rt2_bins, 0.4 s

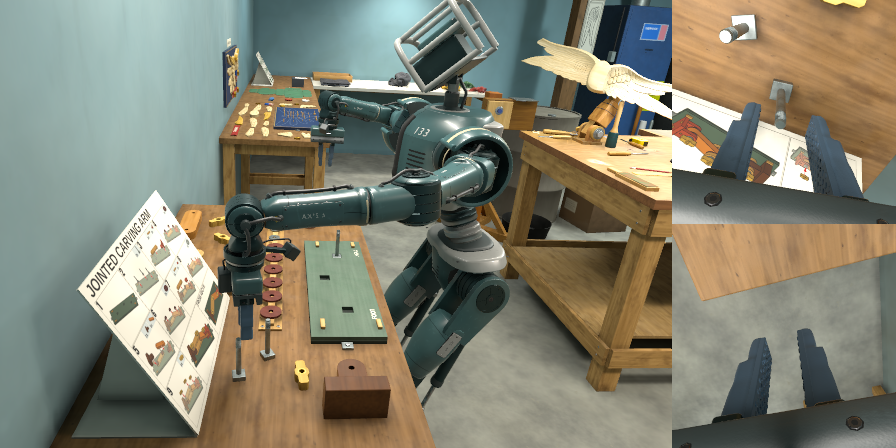R 273 -420 161, 2 0 -100, 99 -11 2, 22. L 566 477 112, 0 0 -100, -7 100 0, 36. Base. Camera 583 1257 631, -20 -90 -38, -98 19 6

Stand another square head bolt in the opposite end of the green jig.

0 128 128 128 128 128 128 204 138 129 102 127 127 128 208 128 128 128
